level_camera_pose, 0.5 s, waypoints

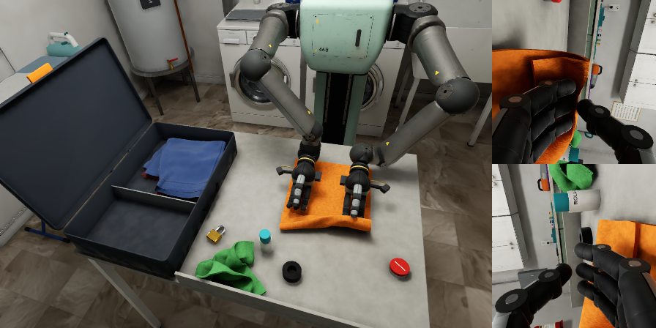R 78 783 601, -32 15 -94, 4 99 15, 3, tips 0 -11 145, 23 9 147, 0 10 147, -23 9 147. L 241 782 544, -32 15 -94, -5 -99 -15, 4, tips 0 12 146, 23 -8 147, 0 -9 147, -23 -8 146. Base. Camera 853, -7 70 71, 99 10 0
R520696400468515406504599515003t500500500i500500500m500500500r500500500 L560695386468515406495401485004t500500500i500500500m500500500r500500500 B500500500

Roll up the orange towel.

R520694402469524408506597523017t500492500i500508500m500508500r500509500 L560696386469524408492403477000t500498499m500502499
